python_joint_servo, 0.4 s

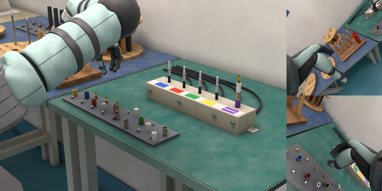R joints 121 28 -92 85 -131 83 -119, 577 74 106, 1 0 -100, 100 7 1, 18, tips 13 25 104, 20 55 105, 5 55 105. L joints -14 93 74 107 140 -122 61, 373 467 290, 0 0 -100, -100 0 0, 81, tips 13 10 103, 18 -89 104, 3 -90 105. Torso joints 164. Base. Camera -185 -946 544, 61 70 -38, 75 -66 -2
right.servo_j([2.114, 0.495, -1.603, 1.476, -2.280, 1.445, -2.079])
right.gripper.move(0.018)
right.move_thumb(0.013, 0.025, 0.104)
right.move_index(0.020, 0.055, 0.105)
right.move_middle(0.005, 0.055, 0.105)
left.servo_j([-0.244, 1.626, 1.297, 1.866, 2.444, -2.135, 1.061])
left.gripper.move(0.081)
left.move_thumb(0.013, 0.010, 0.103)
left.move_index(0.018, -0.089, 0.104)
left.move_middle(0.003, -0.090, 0.105)
torso.move(0.164)
base.move(0.000, 0.000, 0.000)

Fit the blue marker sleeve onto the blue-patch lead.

right.servo_j([2.099, 0.307, -1.623, 1.411, -2.331, 1.448, -1.957])
right.gripper.move(0.019)
right.move_thumb(0.013, 0.024, 0.104)
right.move_index(0.020, 0.056, 0.105)
left.servo_j([-0.244, 1.627, 1.297, 1.867, 2.444, -2.134, 1.062])
